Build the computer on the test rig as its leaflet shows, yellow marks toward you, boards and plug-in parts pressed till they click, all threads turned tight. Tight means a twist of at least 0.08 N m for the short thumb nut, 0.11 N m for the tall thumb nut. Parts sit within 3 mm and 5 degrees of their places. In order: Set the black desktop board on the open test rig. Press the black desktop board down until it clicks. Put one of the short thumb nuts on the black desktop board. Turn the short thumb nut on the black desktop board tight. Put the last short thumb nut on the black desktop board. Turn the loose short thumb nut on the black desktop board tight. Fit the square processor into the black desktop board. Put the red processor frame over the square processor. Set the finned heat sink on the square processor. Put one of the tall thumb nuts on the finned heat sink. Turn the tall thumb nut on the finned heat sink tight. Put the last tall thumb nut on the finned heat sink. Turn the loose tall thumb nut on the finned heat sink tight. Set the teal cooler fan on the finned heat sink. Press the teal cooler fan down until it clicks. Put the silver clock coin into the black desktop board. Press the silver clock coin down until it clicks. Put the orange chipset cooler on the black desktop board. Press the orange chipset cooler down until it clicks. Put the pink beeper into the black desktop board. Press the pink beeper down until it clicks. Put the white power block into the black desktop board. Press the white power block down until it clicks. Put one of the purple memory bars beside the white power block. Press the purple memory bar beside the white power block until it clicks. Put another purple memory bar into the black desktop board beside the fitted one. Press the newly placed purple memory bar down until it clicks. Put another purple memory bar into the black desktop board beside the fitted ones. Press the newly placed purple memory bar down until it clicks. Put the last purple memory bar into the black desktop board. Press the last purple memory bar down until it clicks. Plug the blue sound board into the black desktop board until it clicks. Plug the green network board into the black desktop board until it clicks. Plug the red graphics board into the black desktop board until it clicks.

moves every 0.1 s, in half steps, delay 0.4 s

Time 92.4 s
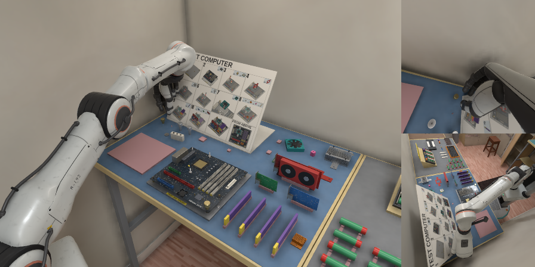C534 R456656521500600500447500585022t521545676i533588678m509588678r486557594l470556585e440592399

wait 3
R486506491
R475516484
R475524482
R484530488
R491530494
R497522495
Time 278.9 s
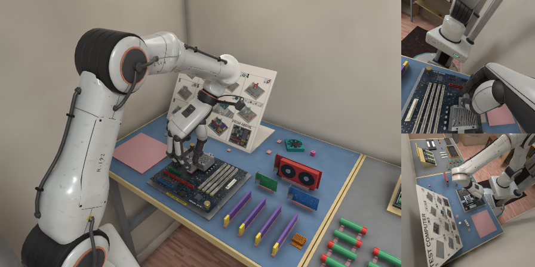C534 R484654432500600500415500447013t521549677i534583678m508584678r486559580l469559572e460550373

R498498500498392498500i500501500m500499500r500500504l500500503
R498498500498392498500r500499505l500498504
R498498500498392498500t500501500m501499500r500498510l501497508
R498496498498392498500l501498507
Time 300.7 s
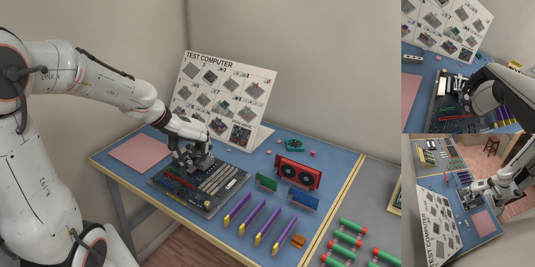C534 R484654432500600498587501549019t521546677i533587678m509587677r486557593l470556584e433536329

hold
Rt500502500m500499500
R500500498500504500500t500505500i500497500m500496500
R500500498500510500500
R500500498500520500500t500499500i500497500m500496500
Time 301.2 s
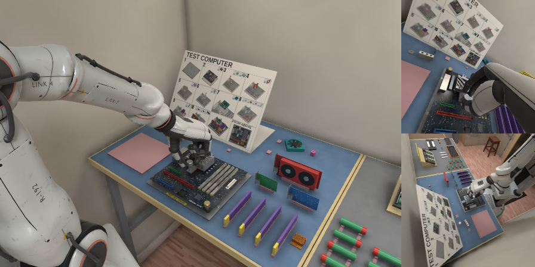C534 R484654432499600499580501560019t521546677i534587677m509587677r486557593l470556584e431536325

R500500500500548500500i500497500m500501500
R500500500500576500500t500499500i500497501m500501500
R502500502500594500500t500503499i500501500m500499499
R502502500498598500500t501515496i499496498m500492497r499501498l500500498
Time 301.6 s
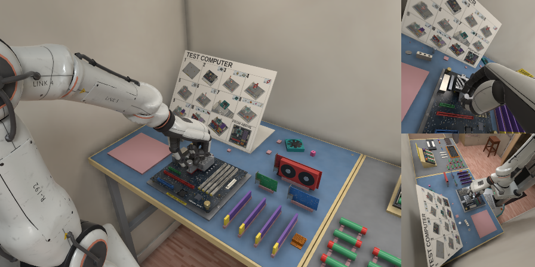C534 R484654432499600500585501553014t521549677i534584678m509584678r486557593l470556584e432536326

R500502500496602501500t503525491i498491496m499488495r500500496l500500496
R502502500498606502500t504531488i498488495m499486494r500500496l501500496
R504502501498608502500t504529489r500500496l501501496
R504500501498608502500r500500496l501501496
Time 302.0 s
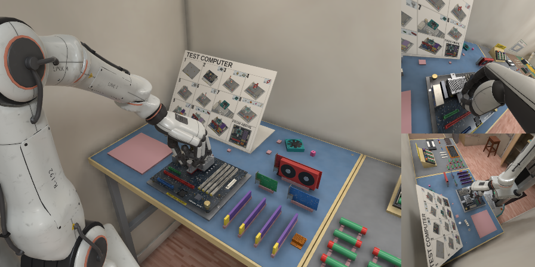C534 R484654432499600501600501501014t521548677i534583678m509584677r486557593l470556584e435536336

R504502499498606502500r500501496
R504502499500606502500r500501496l500501497
R504502499500606502500r499501496l500501497
R505502497500608502500
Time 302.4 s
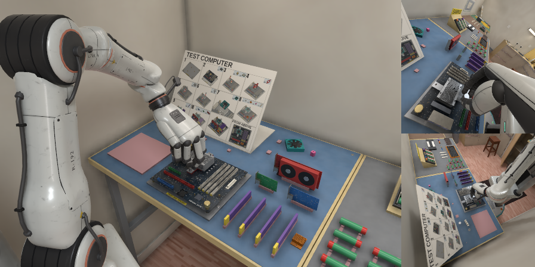C534 R484654432500600501562500422008t520551676i534581677m509582677r486557587l470557578e441542365

R503502497502606502500r499501497l500501497
R503502497502606502500
R503502497502608502500
R503502495502608502500r500502499l500501499
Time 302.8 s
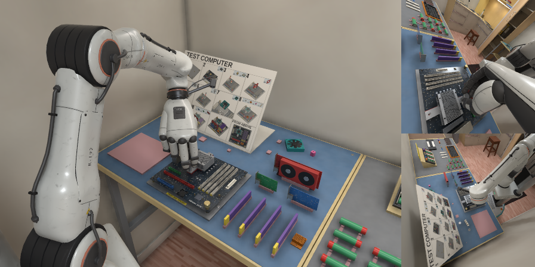C534 R484654433501600499486500401008t520552676i534581677m509582677r486558582l470558575e450550377

R503502497503578503500
R501502496503536503500
hold
hold
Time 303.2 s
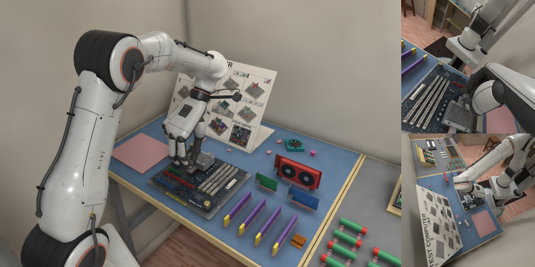C534 R484654433501600498419499442008t520552676i534581677m509582677r486559580l469559573e459551375

R500500498502496500500t503519493i498492497m499491496
R500500498502494500500t501506498i499498499m500497499
R500500498502486500500t500499500i500501500m500501500
R500500498500470500500t500499500i500501500
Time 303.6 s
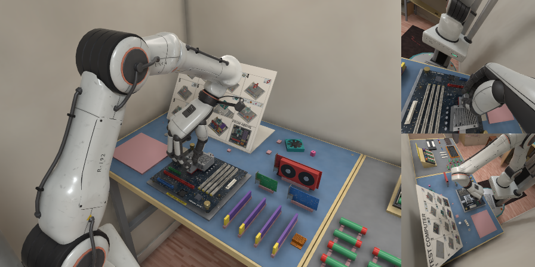C534 R484654433499600499411499455008t520552676i534581677m509582677r486560580l469560572e460550373

R500498498500438498500t500499500i500501500m500502500
R498496498500408498500t500499500
R498496500500394500500
R498498500498392500500
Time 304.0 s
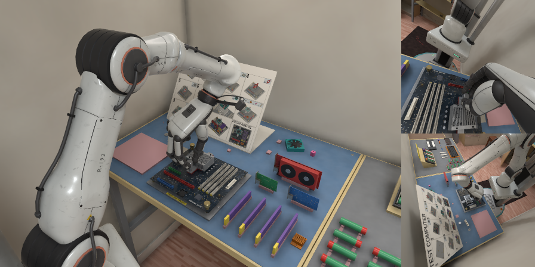C534 R484654433499600500417499444012t521550676i534583677m508583677r486560580l469560572e460551374

R498498500498392498500
R498498500498394498500
R498496498498392498500i500499500
R498496498500394498500m501499499
